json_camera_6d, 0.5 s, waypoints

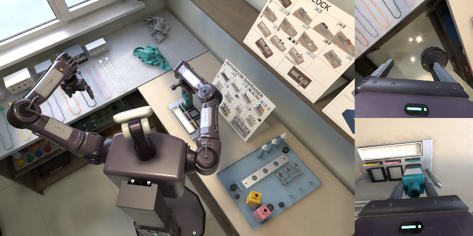R 62 -134 1585, 6 52 85, -52 -71 47, 51. L -499 -115 1319, 6 52 85, 99 8 -12, 110. Base. Camera 2190, -6 -51 -86
{"right": {"position": [0.062, -0.134, 1.585], "rotation": [-0.853, 0.471, -0.224, -0.518, -0.715, 0.469], "gripper": 0.051}, "left": {"position": [-0.499, -0.115, 1.319], "rotation": [0.128, -0.853, 0.507, 0.990, 0.077, -0.121], "gripper": 0.110}, "base": [0.000, 0.000, 0.000]}

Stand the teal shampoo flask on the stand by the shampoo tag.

{"right": {"position": [0.063, -0.133, 1.588], "rotation": [-0.853, 0.472, -0.223, -0.518, -0.715, 0.469], "gripper": 0.062}, "left": {"position": [-0.499, -0.115, 1.319], "rotation": [0.128, -0.853, 0.507, 0.990, 0.077, -0.122], "gripper": 0.110}, "base": [0.000, 0.000, 0.000]}
